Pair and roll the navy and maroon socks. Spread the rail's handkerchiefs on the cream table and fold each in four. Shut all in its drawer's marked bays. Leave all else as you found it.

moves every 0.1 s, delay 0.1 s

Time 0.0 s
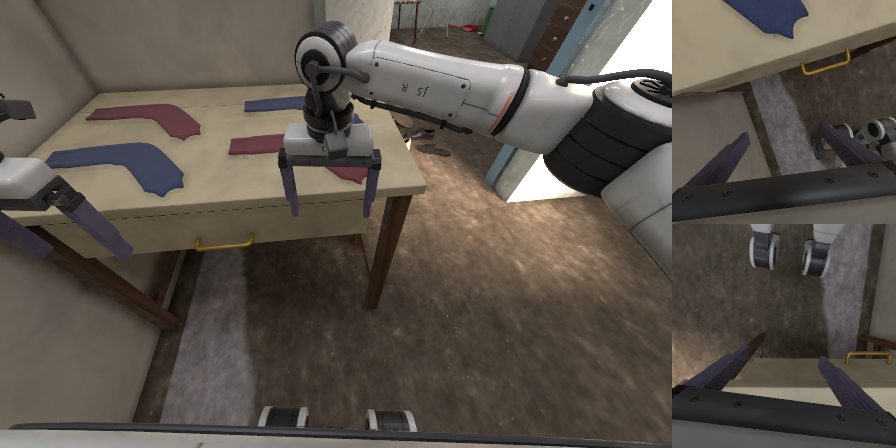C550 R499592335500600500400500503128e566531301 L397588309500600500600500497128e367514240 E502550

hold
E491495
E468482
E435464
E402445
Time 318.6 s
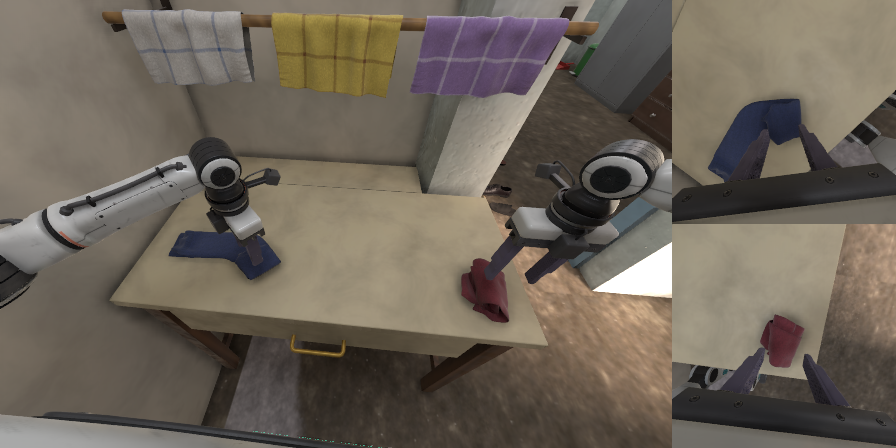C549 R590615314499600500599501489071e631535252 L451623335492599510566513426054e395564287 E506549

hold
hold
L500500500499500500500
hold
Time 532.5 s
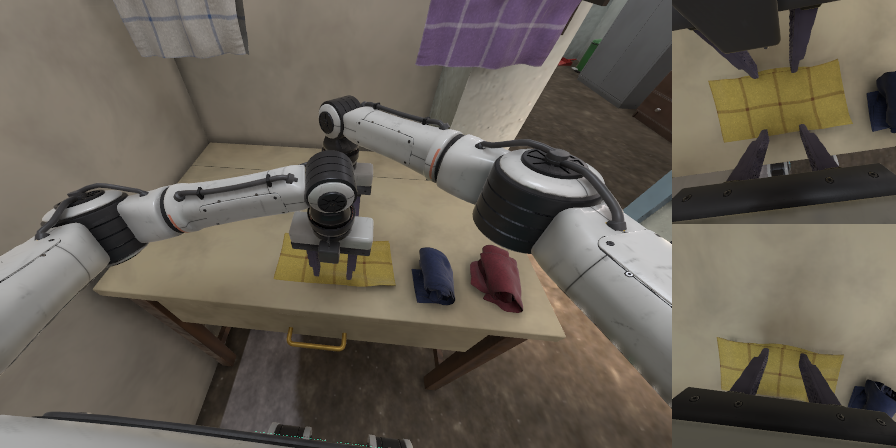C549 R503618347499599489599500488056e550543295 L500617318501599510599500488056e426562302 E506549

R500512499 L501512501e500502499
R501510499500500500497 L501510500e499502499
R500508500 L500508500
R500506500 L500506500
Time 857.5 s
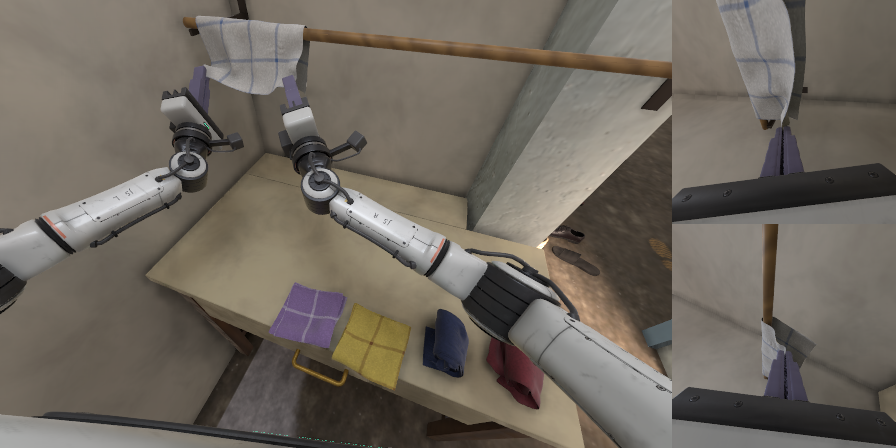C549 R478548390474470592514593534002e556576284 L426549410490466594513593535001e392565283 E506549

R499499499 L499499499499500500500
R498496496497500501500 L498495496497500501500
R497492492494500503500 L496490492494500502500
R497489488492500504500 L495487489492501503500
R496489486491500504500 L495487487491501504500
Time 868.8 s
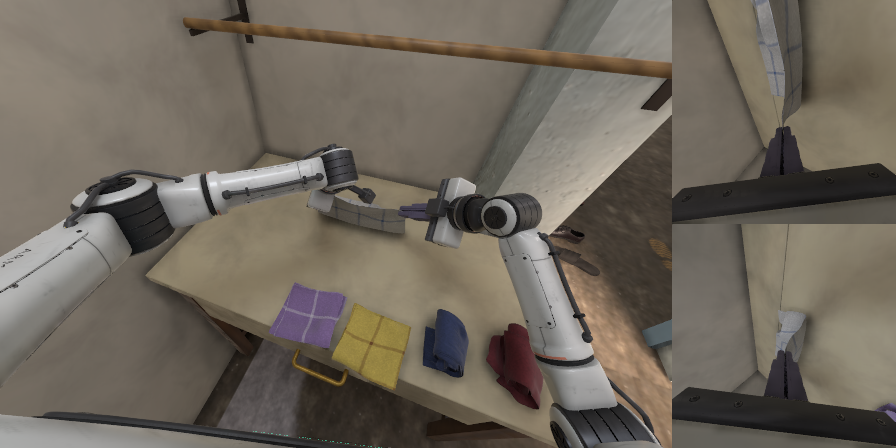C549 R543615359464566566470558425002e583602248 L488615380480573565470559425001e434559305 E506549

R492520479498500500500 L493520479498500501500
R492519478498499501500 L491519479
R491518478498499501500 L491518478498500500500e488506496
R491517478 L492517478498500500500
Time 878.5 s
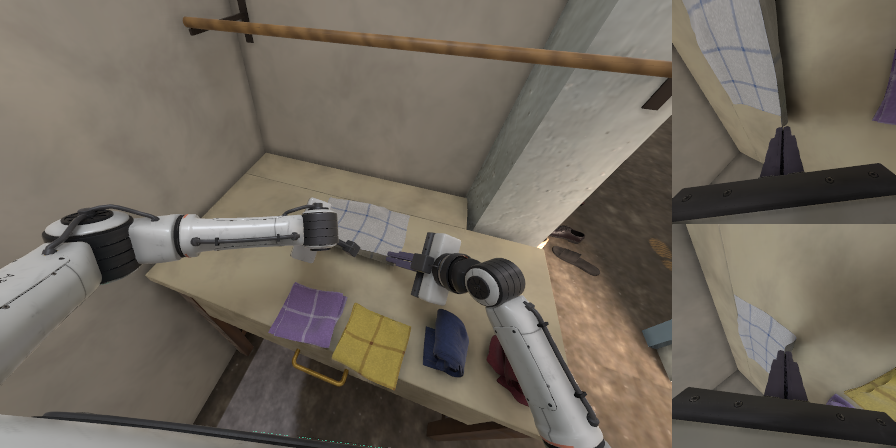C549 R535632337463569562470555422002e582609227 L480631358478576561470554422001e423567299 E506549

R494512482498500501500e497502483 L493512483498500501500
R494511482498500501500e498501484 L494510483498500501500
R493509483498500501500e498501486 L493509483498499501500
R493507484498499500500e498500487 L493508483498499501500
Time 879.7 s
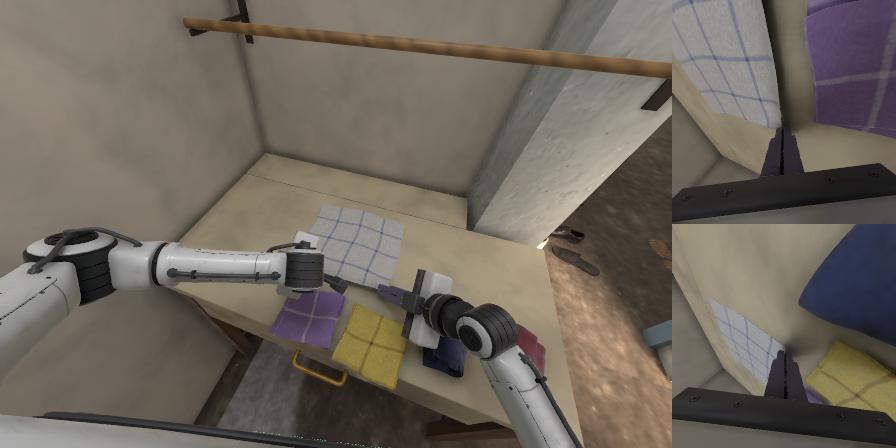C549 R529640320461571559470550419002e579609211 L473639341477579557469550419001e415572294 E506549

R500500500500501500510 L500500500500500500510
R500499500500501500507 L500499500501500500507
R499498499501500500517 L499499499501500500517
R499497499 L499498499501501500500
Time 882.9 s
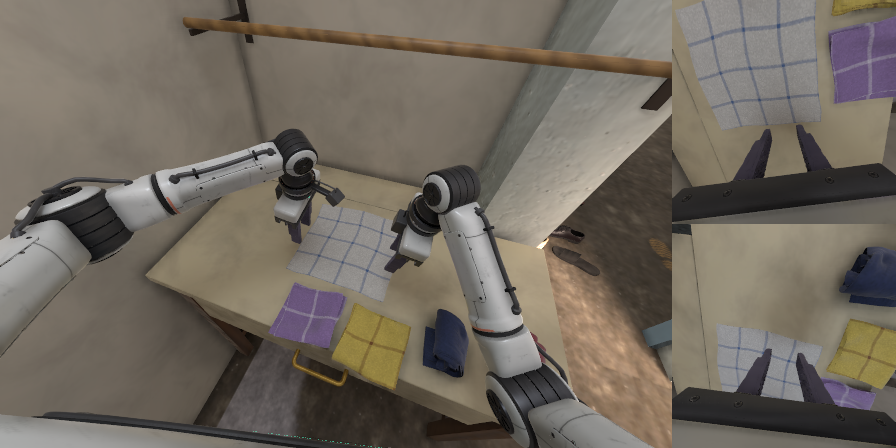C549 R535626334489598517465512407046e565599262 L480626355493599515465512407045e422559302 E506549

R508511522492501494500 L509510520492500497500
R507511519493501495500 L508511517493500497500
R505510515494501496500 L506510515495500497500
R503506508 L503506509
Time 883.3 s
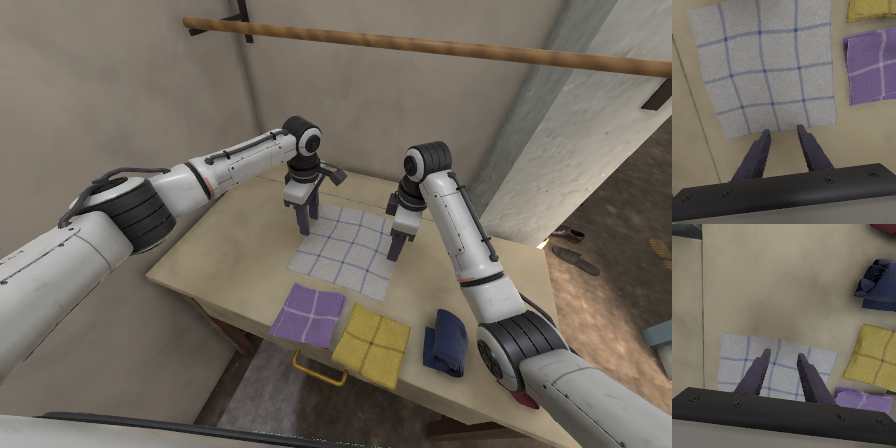C549 R539630343498600503465502406049e562588274 L484630363498600502464501407048e437558305 E506549

R501502502500500499500 L500502503500500500500
hold
hold
R500505500 L499506500
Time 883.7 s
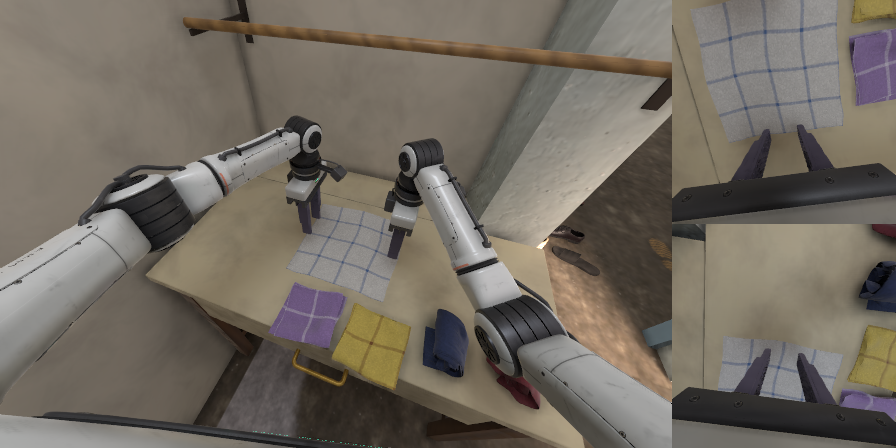C549 R540631345500600500464500407049e562586277 L485631366500600500464500407048e441557305 E506549

R500510500 L499511500
R501514500 L500514500
R501515500 L500514500
R500514500 L499514500501500500500
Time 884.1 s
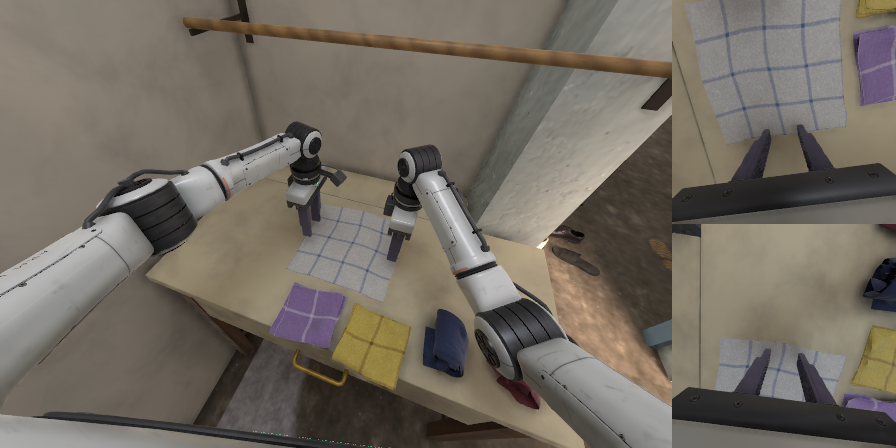C549 R540635345500600500464500407049e562587276 L485635366500600500464500407048e442559305 E506549

R500512500 L499512500
R500509500500501500500 L500509500
R500507500 L501507500
R500506500 L500506500
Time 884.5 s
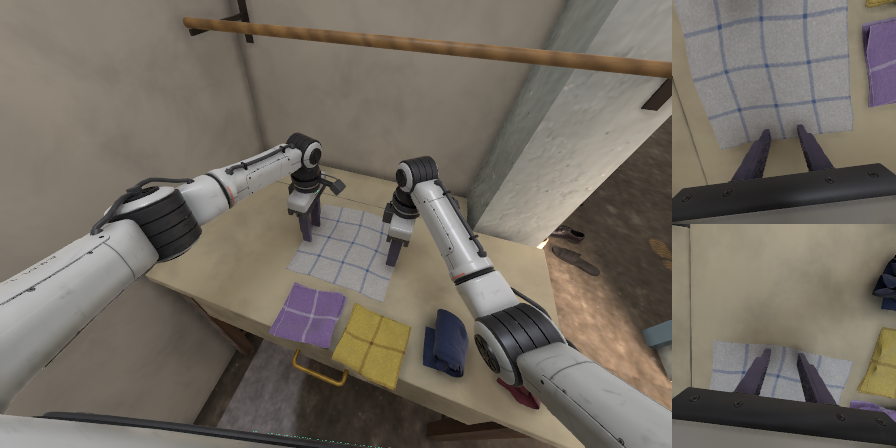C549 R540641345500600500464500407049e562588275 L485641366500600501464501407048e443561304 E506549

R500505500 L500505500
R500503500 L500504500
R500503500500500500497 L500504500500500500497
R500503501500500500496 L500504500500500500496
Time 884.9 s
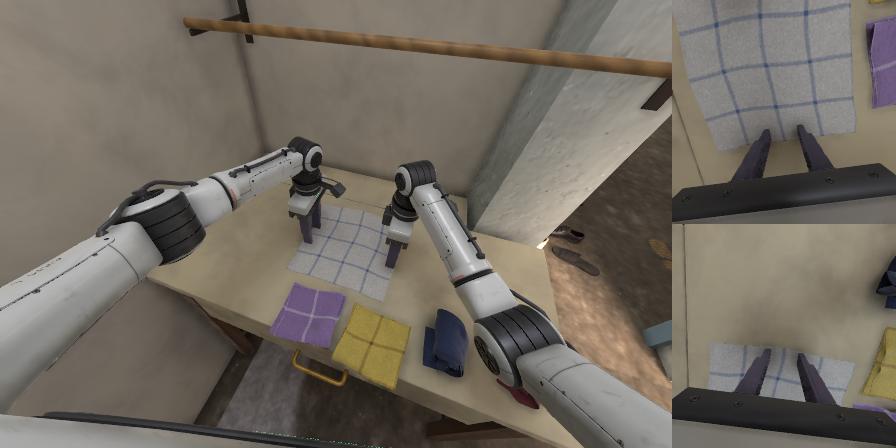C549 R540643345500600500463500407049e561588275 L485642366500600501464501407048e444562304 E506549

R500503500500500500509 L500504501500500500509
hold
hold
hold
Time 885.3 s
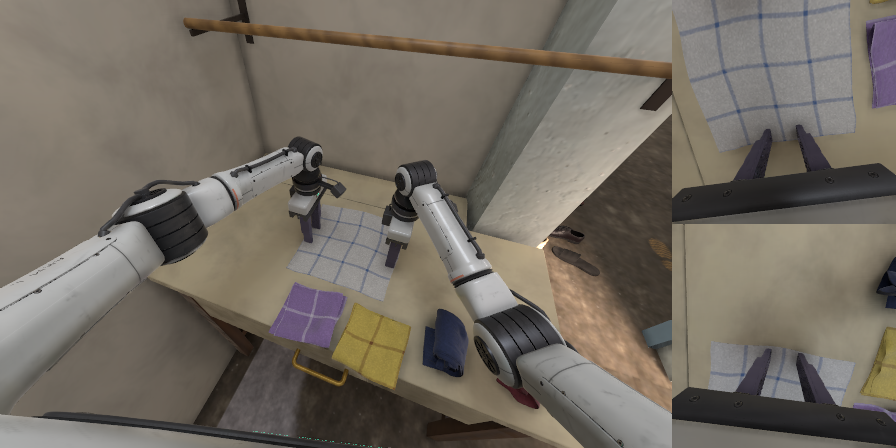C549 R540643346500600500464500407047e561588275 L485642366500600500464500407045e445562304 E506549

hold
hold
R500503500500500500490 L499504500500500500490
hold
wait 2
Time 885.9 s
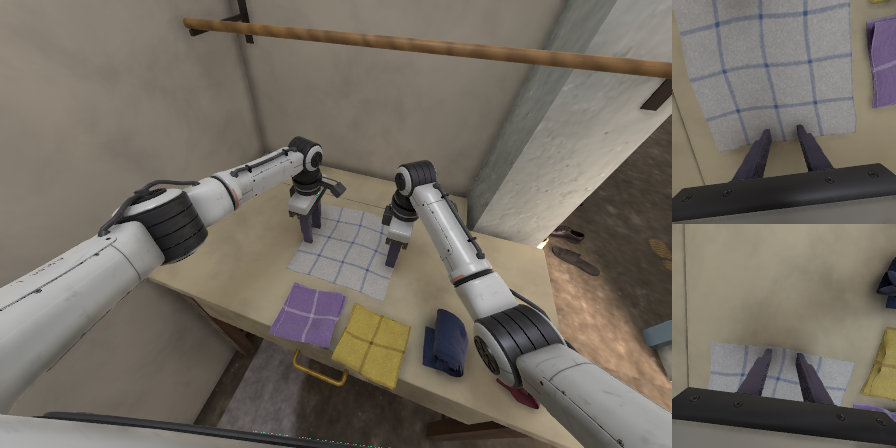C549 R540643346500600500464500407038e561588275 L485642366500600501464500407039e445562304 E506549

hold
hold
R501503500500500500490 L499504500500500500490
R501503500500500500490 L499504500500500500490
hold
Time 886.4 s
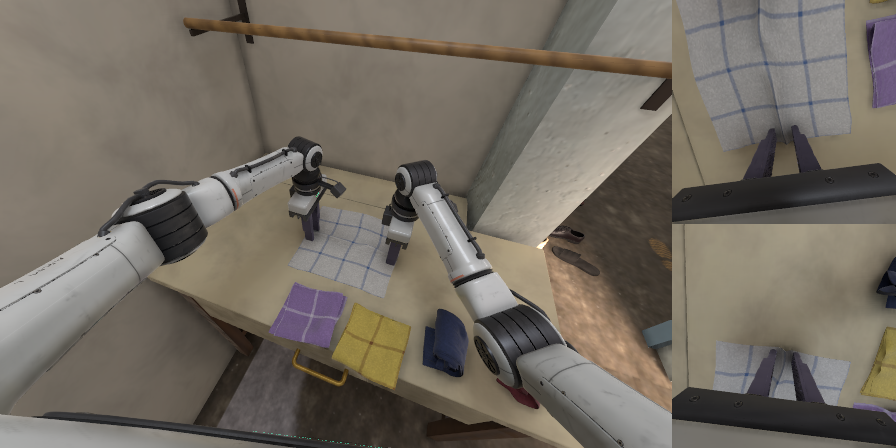C549 R540643345500600500464500407028e561588275 L485642366500600501464500407028e445562304 E506549

hold
R501503500500500500490 L499504500500500500490
R501503500500500500490 L499504500500500500490
R500503500500500500503
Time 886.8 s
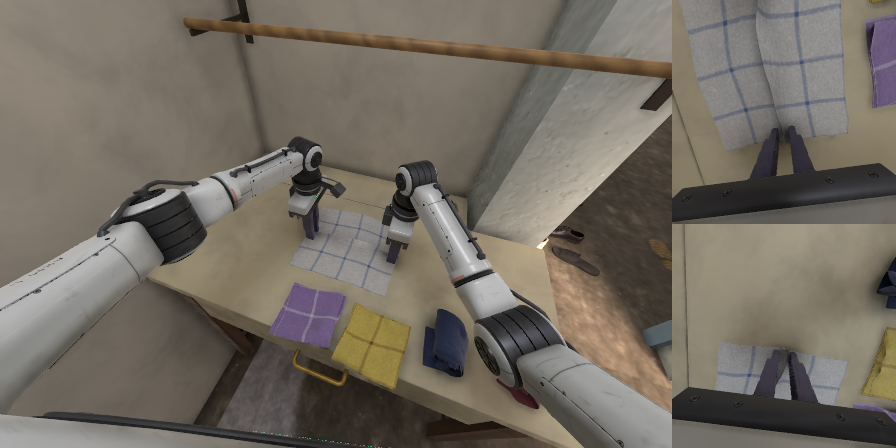C549 R540643345500600501464500407018e562589275 L485642366500600501464501407018e445562304 E506549

hold
R500503500500500500491 L500504500500500500491
R500504500499500500490 L500504500500500500491
hold
hold
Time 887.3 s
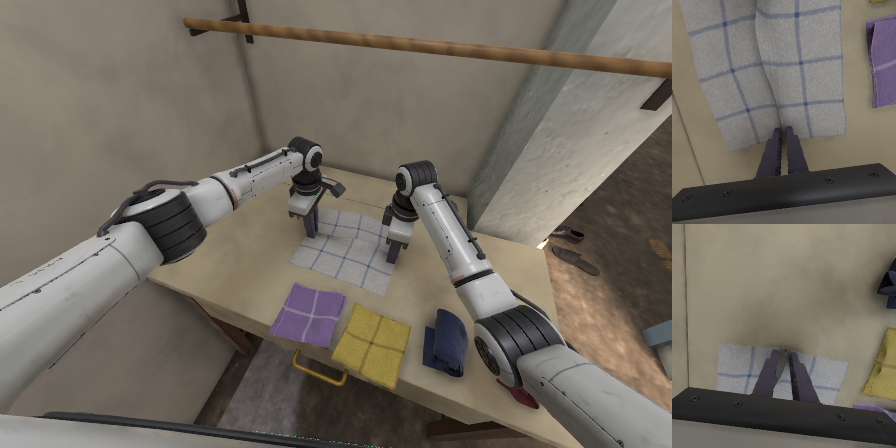C549 R540643346500600500464500407013e562588275 L485642366500600501463501407009e445562304 E506549

R501503500500500500503
hold
R500503500500500500494 L499504500500499500495
R500503499500500500494 L499504500500499500495
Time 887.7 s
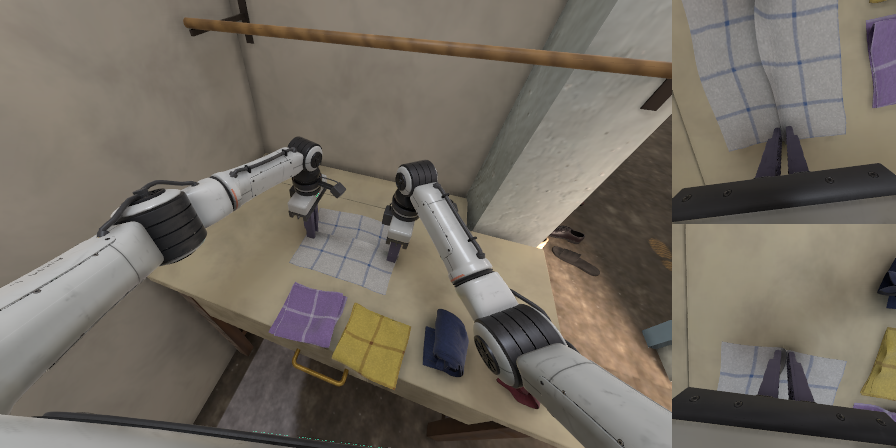C549 R540643346500600500464500407012e562588275 L485642366500600501464501407009e445562304 E506549

R500503499500500500494 L500504500500500500495
hold
R501503500
R501503500499500500495
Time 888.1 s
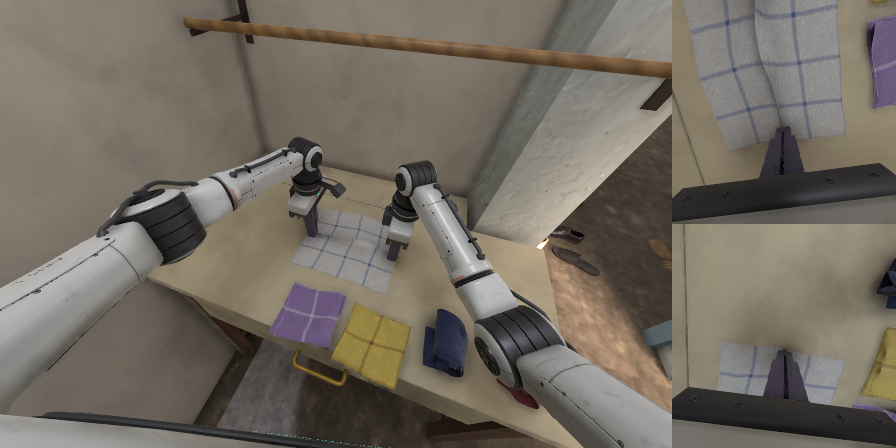C549 R540643345500600501464501407003e562589275 L485642366500600501464501407002e444562304 E506549

hold
hold
hold
hold
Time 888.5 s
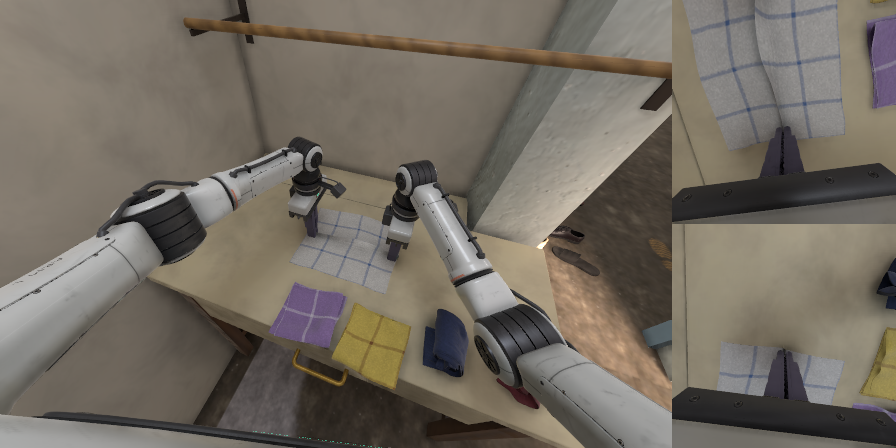C549 R540643345500600500464500407002e562588275 L485642366500600501464501407002e444562304 E506549

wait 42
R501497500 L499498500
R501490500 L499491500499500500500
R500483500 L500483501e496489504
R500479500 L500479500
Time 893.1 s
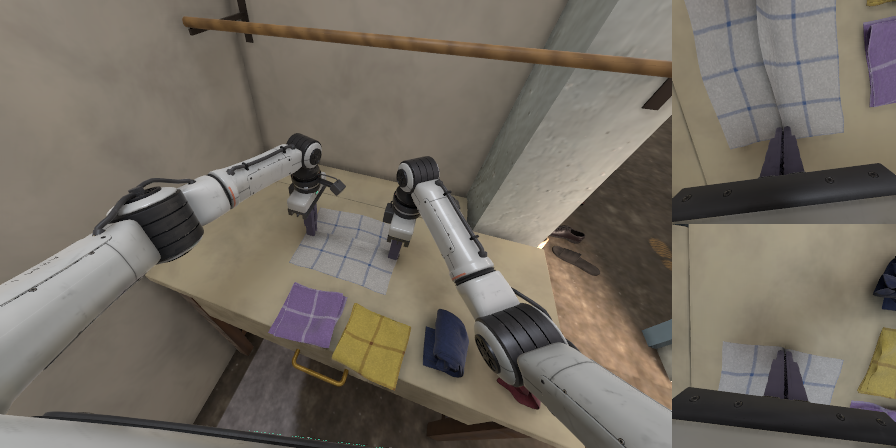C549 R540641345500600500464500407002e562588275 L485641366500600500464500407002e444561304 E506549

R500477499500501500500 L500477500
R500475499 L500476500
R500473500502500499500 L500473501501500499500
R499472500504500498500 L500472500502500499500
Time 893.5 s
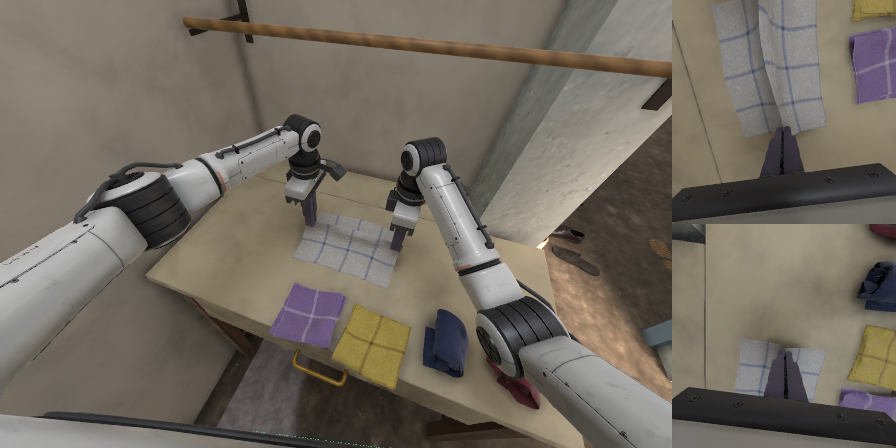C549 R540629345500600501463501407002e562586276 L485629366500600501464500407002e440556306 E506549

R499471499505500497500e519491506 L499471500502500499500
R500470499505500498500e534483510 L500470499503500498500
R501473498505500498500e533481510 L499472498503500498500
R499476497505499498500e525484508 L498475497503499499500
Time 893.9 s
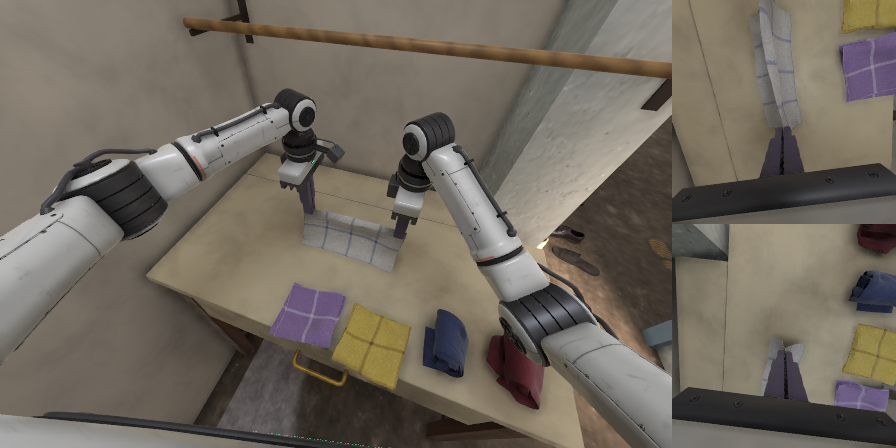C549 R540616345504599509464510407002e569582279 L485616366502600505464506407002e434552306 E506549

R498480498505496499500e517488505 L497479494502496500500
R498483499505493499500e511492502 L496483490501493500500
R497486500505492499500e510492502 L493486487500492500500
R496489501504492499500e512490503 L491489484499492500500
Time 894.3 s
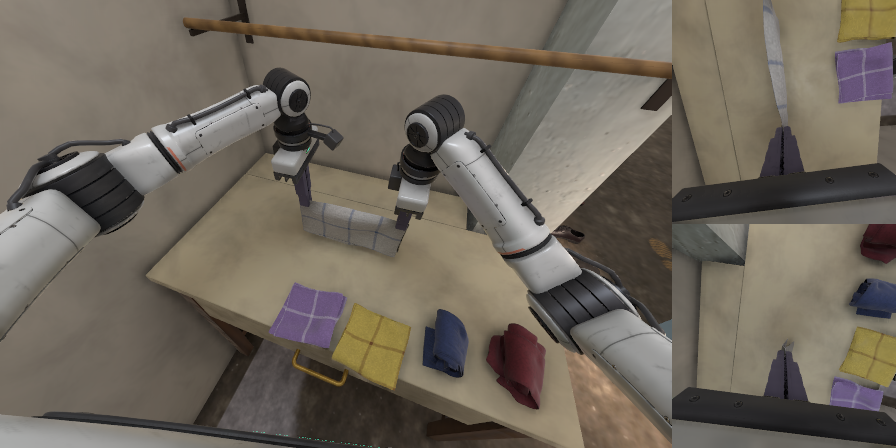C549 R539607344505598518471519406002e578577281 L483607362502600508471509405002e428550306 E506549

R496491501504493499500e511491503 L491492483499493500500
R497493501503494499500e508493502 L492494485500494500500
R498497500e504497501 L495497491
R499499500501499500500 L499499497499499500500
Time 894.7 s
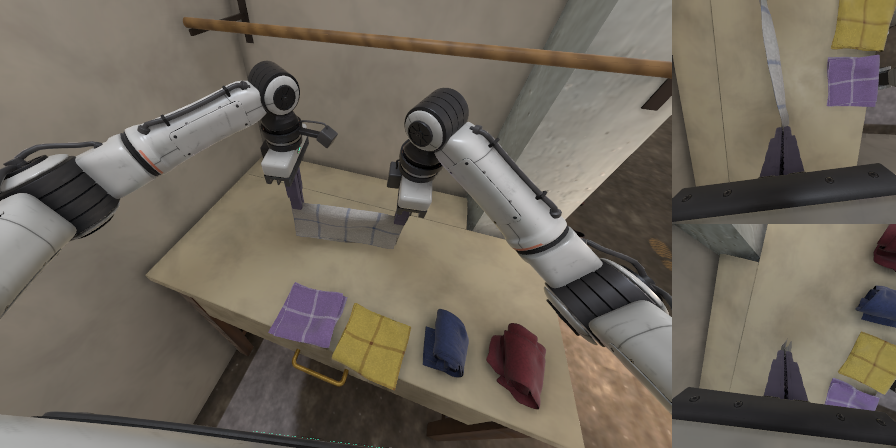C549 R537604344505597523480524405002e582573282 L479604356502600509480509402002e420550305 E506549

hold
hold
hold
hold
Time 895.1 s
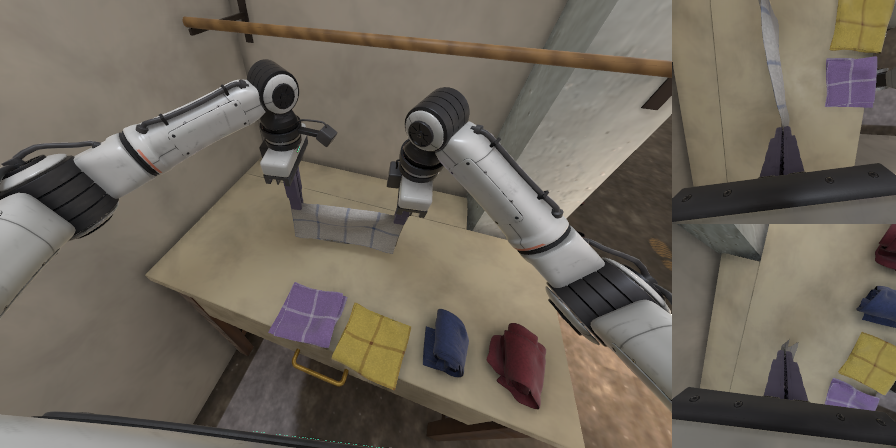C549 R537603344505597524481524405002e583573282 L479603355502600508481508402002e420550304 E506549

hold
hold
hold
hold
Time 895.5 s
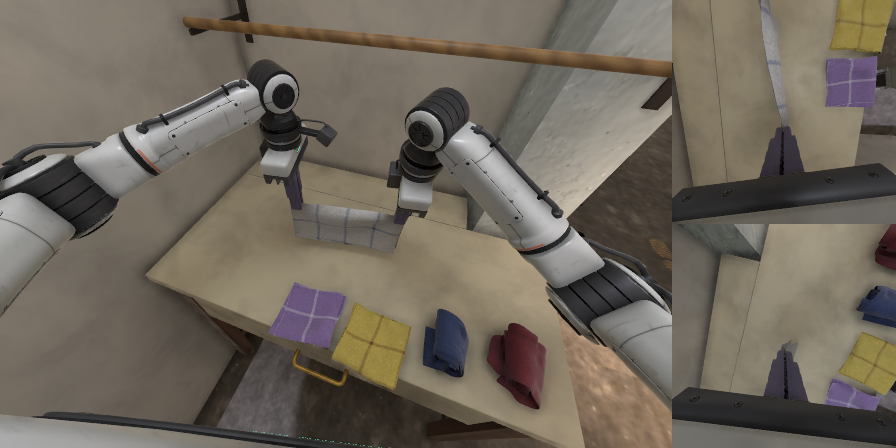C549 R537603344505597524481524405002e583573282 L479603356501600508481508402002e420550304 E506549

hold
hold
hold
hold
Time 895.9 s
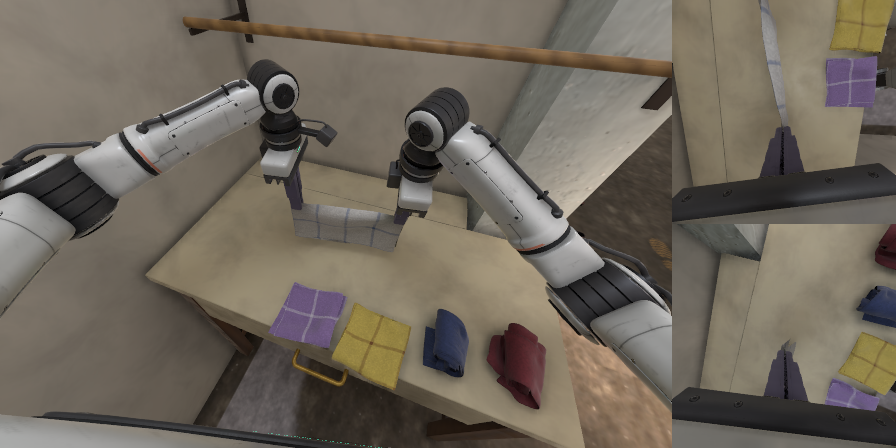C549 R537603344505597524481524405002e583573282 L479603356501600508481508402002e420550304 E506549

hold
hold
hold
hold
hold
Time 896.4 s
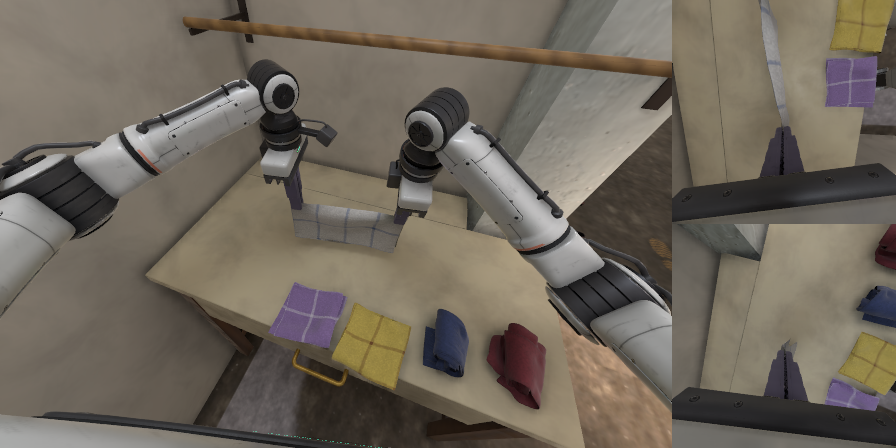C549 R537603344505597524481524405002e583573282 L479603356501600508481508402002e420550304 E506549

hold
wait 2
B499500509
B497500525
L498500500 B495500543
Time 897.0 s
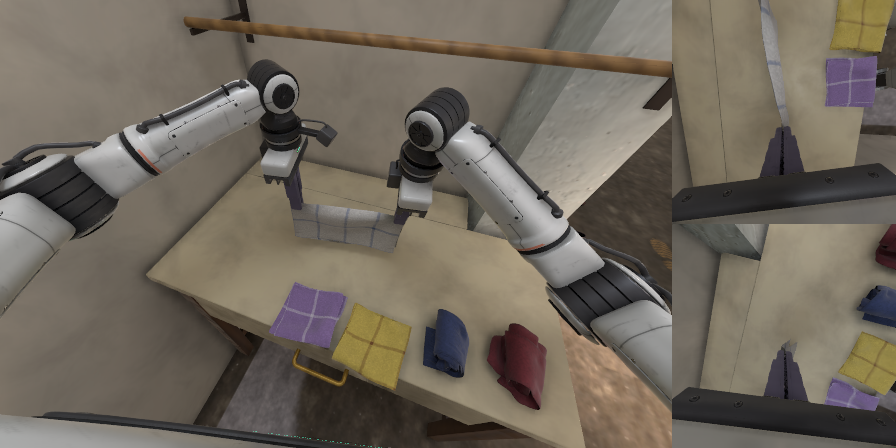C549 R537604344505597524481524405002e582573282 L479604355501600508481508402002e420550304 E506549

R498500500 B493500555
R498500500 L498500500 B492500560
B492499558
B494499549
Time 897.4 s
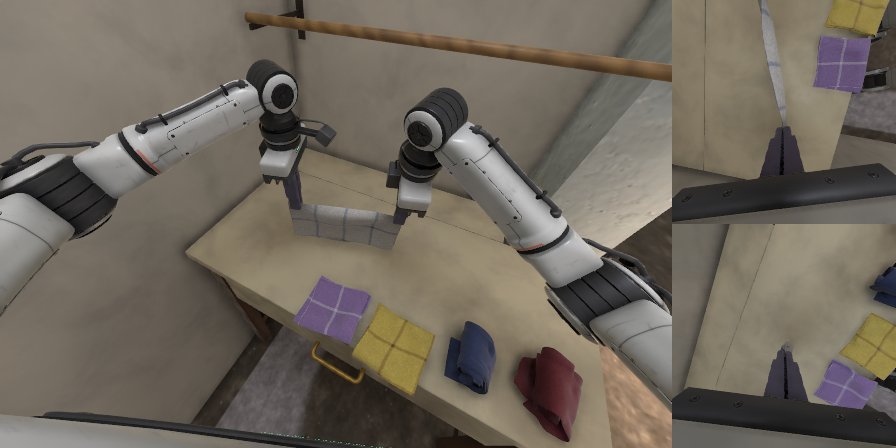C549 R537604344505597524481524405002e582573282 L479604356501600508481508402002e420550304 E506549

B496500535
L502501500 B498500517
R502500500 L502501500
hold
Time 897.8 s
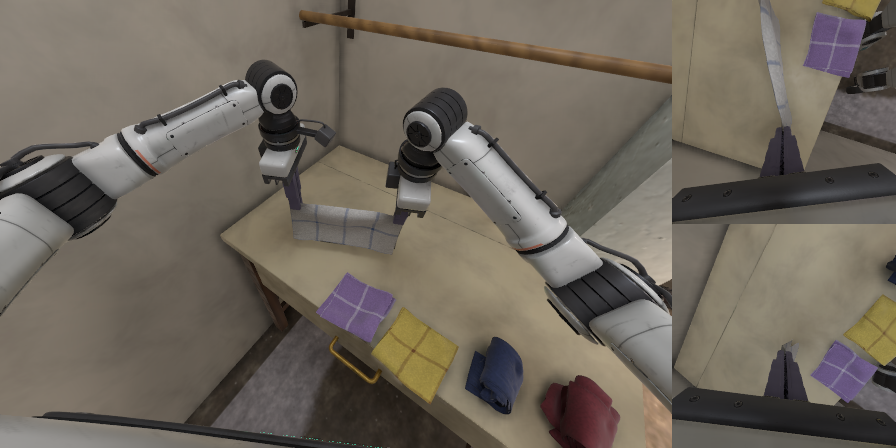C549 R537604344505597524481524405002e583573283 L479604356502600508481508402002e420550304 E506549

hold
hold
hold
hold
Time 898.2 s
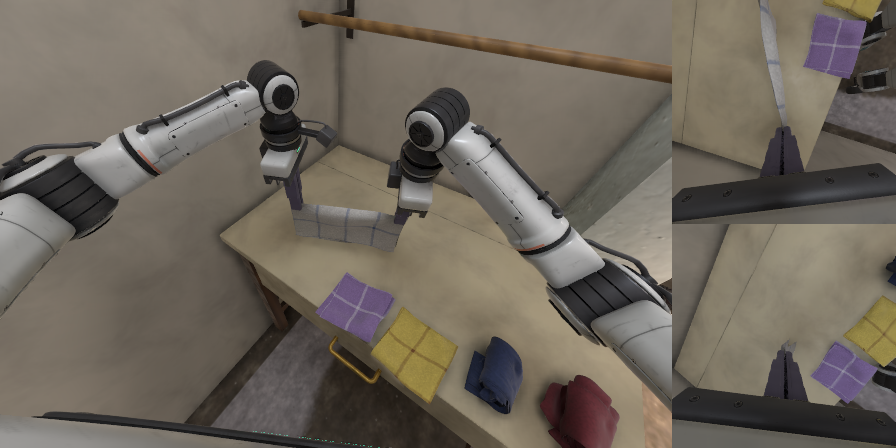C549 R537603344505597524481524405002e583573282 L479604356502600508481508402002e420550304 E506549

hold
hold
hold
hold
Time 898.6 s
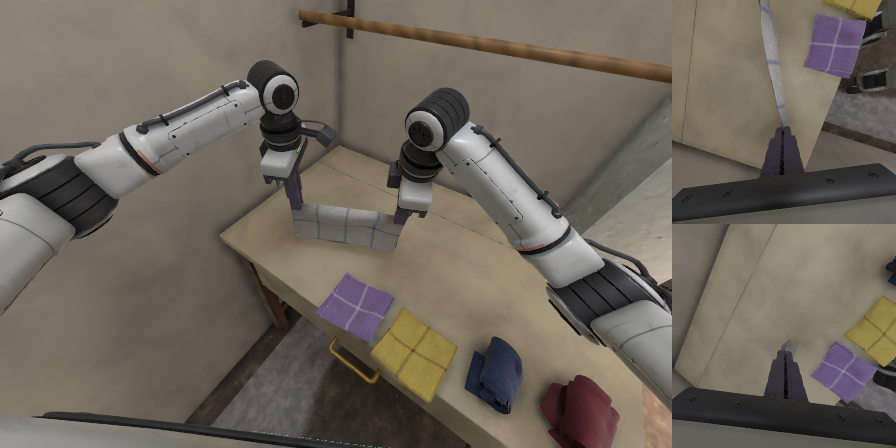C549 R537604344505597524481524405002e583573282 L479604356501600508481508402002e420550304 E506549

hold
hold
hold
hold
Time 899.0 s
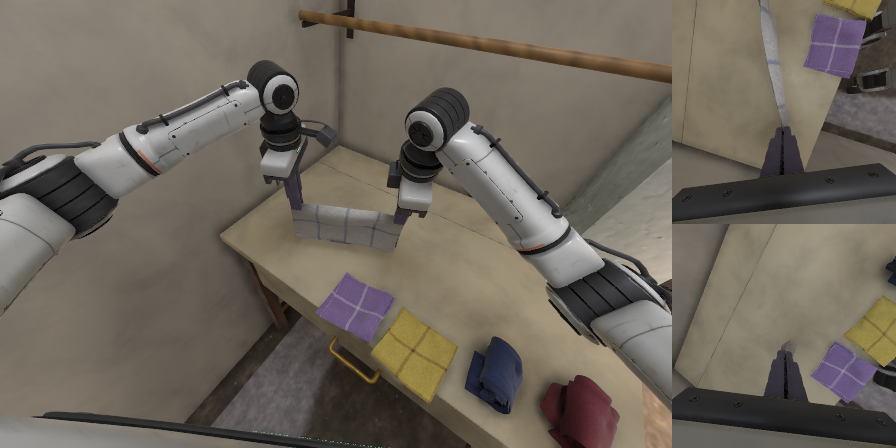C549 R537603344505597524481524405002e583573282 L479604356501600508481508402002e420550304 E506549

hold
hold
R496500504501496500500 L496500496500496500500
R492500508502492500500e502493504 L491499492500492500500
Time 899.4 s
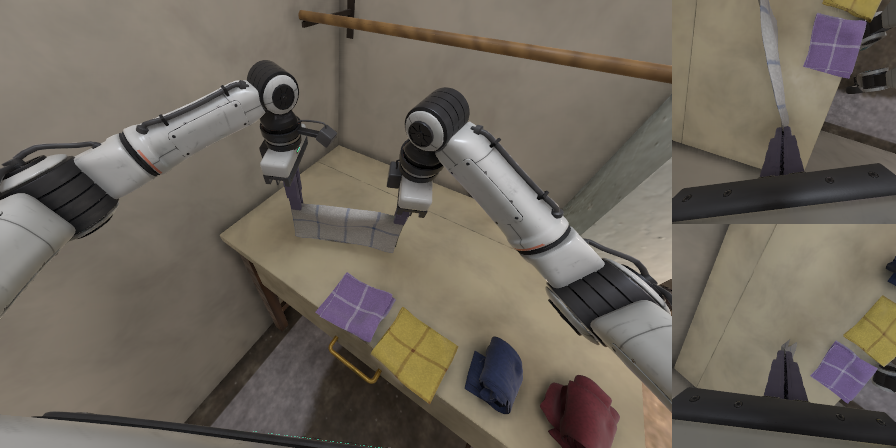C549 R537603344505597524481524405002e583573282 L479604356501600508481508402002e420550304 E506549

R488499511502490500500e504488505 L487499489500490500500
R487499513503489501500e501490505 L486499488500489500500
R485500514503487501500 L486499488500488500500
R484500515503486501500 L485500487500486500500
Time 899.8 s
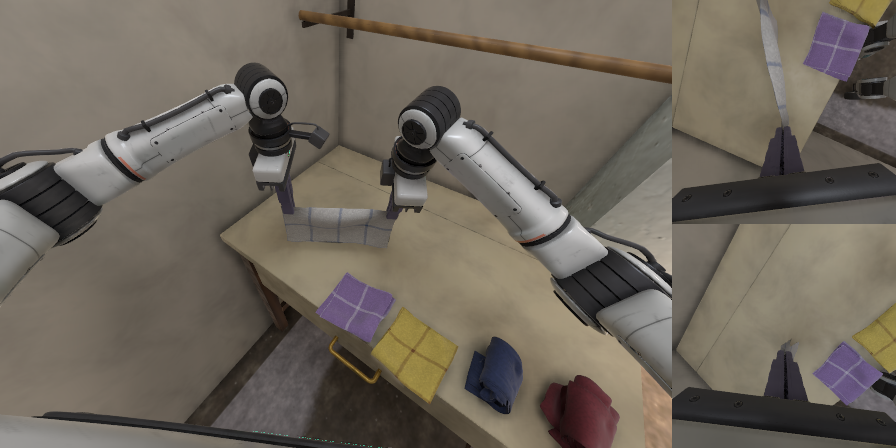C549 R533603349501596527494527404002e583569284 L474603351500600509495509401002e414551302 E506549

R482499517504485500500 L484500486500485500500
R481499518504485500500 L484500487500485500500
R479499519504484501500 L485500487499484500500
R479500519505483501500 L486500487499483500500
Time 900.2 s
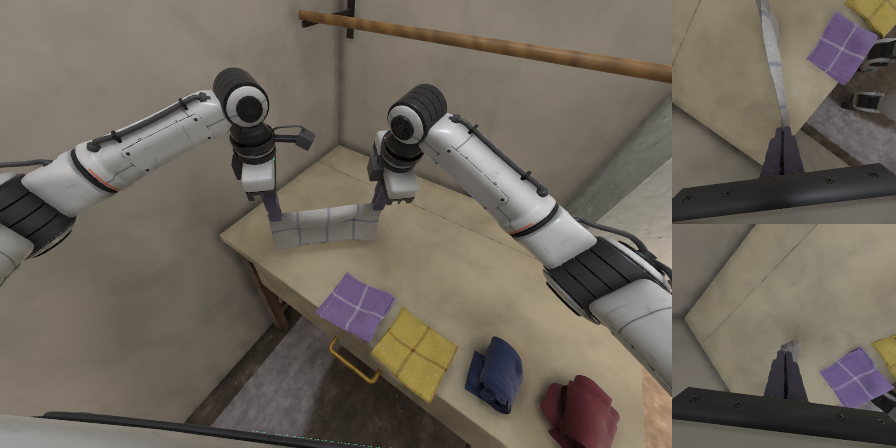C549 R525603356494595531515532406002e580566287 L467603346499600509517509402002e407553299 E506549

R478500519505483501500 L488500489500483500500
R477499519504483502500 L489500490500484500500e489495495
R476500519504484503500 L490501490499484500500e489490496
R476501518505485503500 L491501491499484500500e491494496
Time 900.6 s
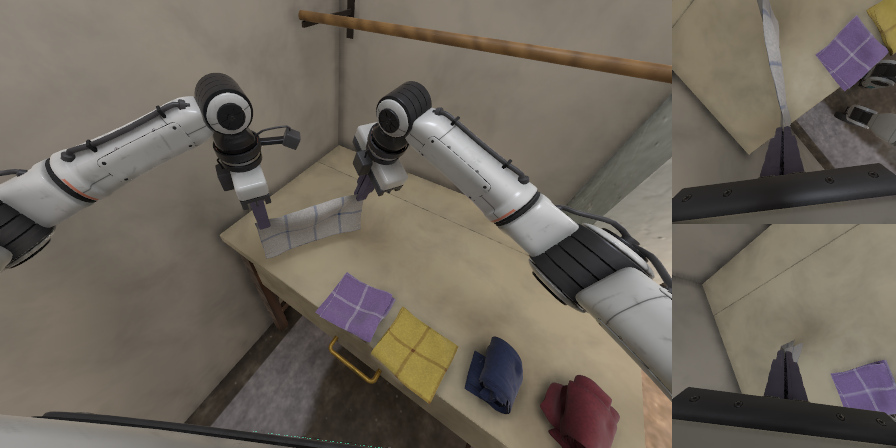C549 R515603365484593534538537416002e575563289 L462603340497600508541509409002e402553296 E506549

R476502518505485503500 L492502492500485500500
R476503517505485504500 L493503492500486500500
R476503515505486503500 L494503493499487500500
R477503514504487503500 L495503494499487500500
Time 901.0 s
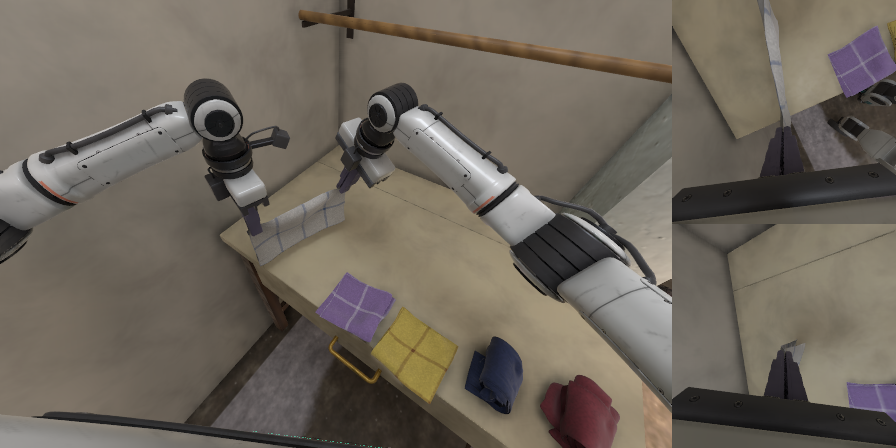C549 R506604372473590535553544427002e568561291 L458604337495600507559509420002e398552294 E506549

R479503513503488503500 L496504495500488500500
R481503512503489503500 L496504496500489501500
R483503511504490502500 L497503497500490501500
R485502509503492501500 L499502498500492500500
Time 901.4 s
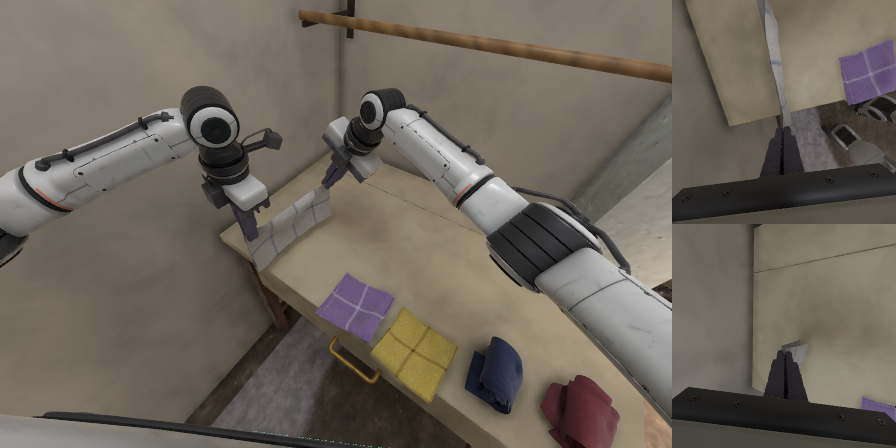C549 R495606378461586532565550443002e559558292 L456606334493600506575509434002e397553293 E506549

R492502505502496501500
R497500501 L500501500500499500500
hold
L500500500
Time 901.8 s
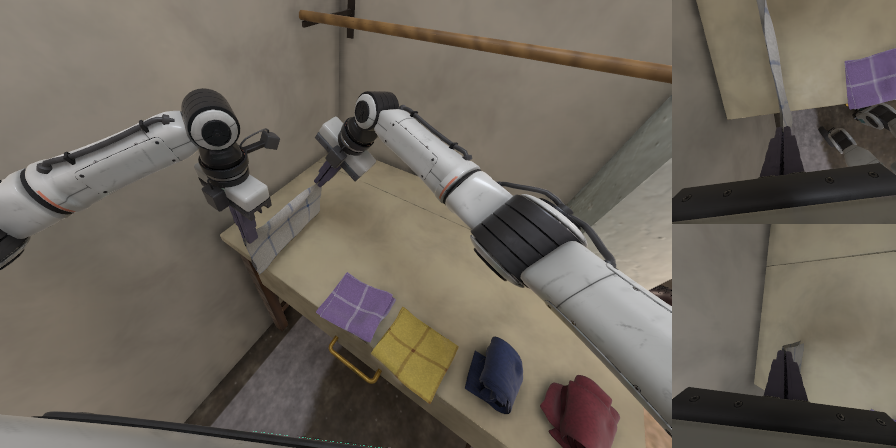C549 R491606381458585532568553449002e555556293 L456606334493600505580509440002e397553293 E506549

hold
hold
hold
hold
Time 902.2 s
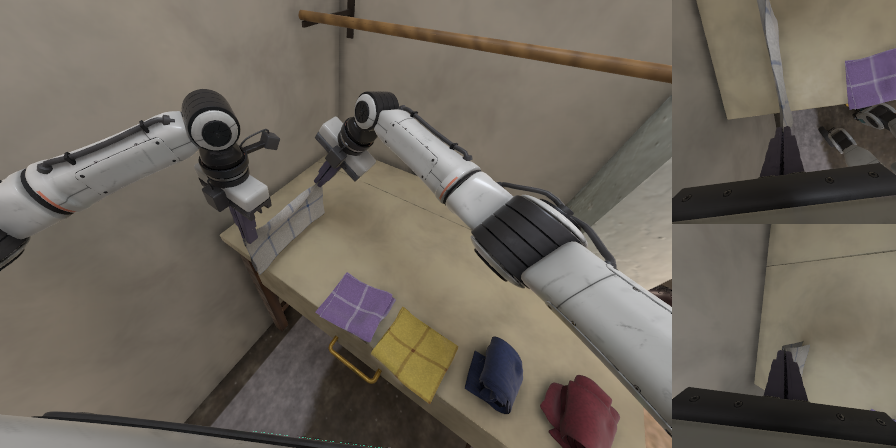C549 R491606381458585532568553449002e555556293 L456606334493600505580509440002e397554292 E506549

hold
hold
hold
hold
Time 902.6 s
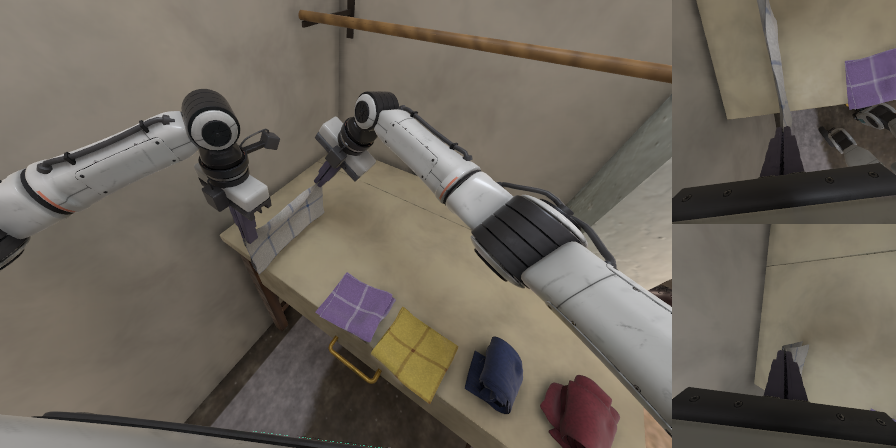C549 R491606381458585532568553449002e555556293 L456606334493600505580509440002e397553293 E506549

hold
hold
hold
R501505500 L500505499
